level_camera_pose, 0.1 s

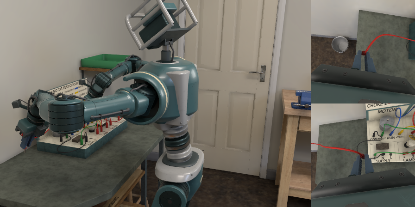R -347 473 1469, -56 82 11, 18 0 98, 11. L -466 469 1109, -45 86 22, 44 0 90, 11. Base. Camera 701, 0 27 96, 100 -1 0
R413618617444582511518500598011 L384617527455586522544500590011 B500500500

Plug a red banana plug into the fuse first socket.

R413618617444582511518500598000 L384617527455586522544500590000 B500488500
